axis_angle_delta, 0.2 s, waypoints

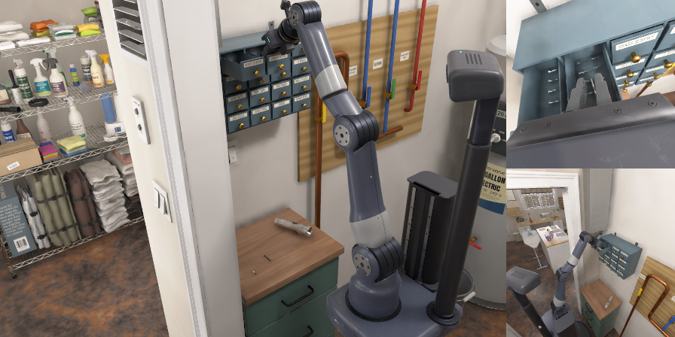R 55 -500 773, -1 -80 -60, -100 1 1, 17. Camera 852 630 1126, -47 -74 -48, -83 56 -5

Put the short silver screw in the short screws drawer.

position: 0.0 2.1 2.5; rotation: -1.00 0.00 0.00 4.3
